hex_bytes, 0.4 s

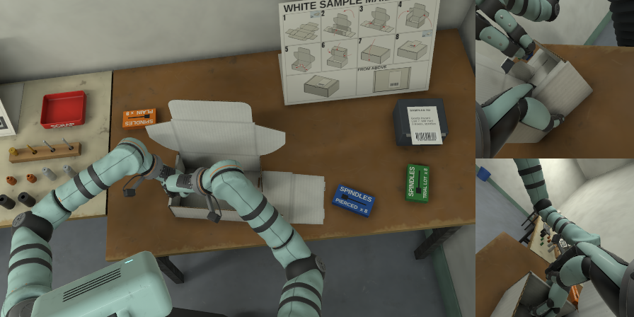R -256 1062 417, -34 94 8, -91 -35 22, 0, tips 12 37 103, 18 41 105, 5 40 104. L -270 1169 472, -7 100 1, -100 -7 6, 5, tips 13 -34 103, 18 -51 104, 3 -52 103. Base. Camera 1189, -8 90 43, 100 9 0

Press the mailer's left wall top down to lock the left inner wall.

8187F593E81484573CFFF7E973684E81288C84A80283E82A800800800800800800FFF800800800800800800800800800800800800
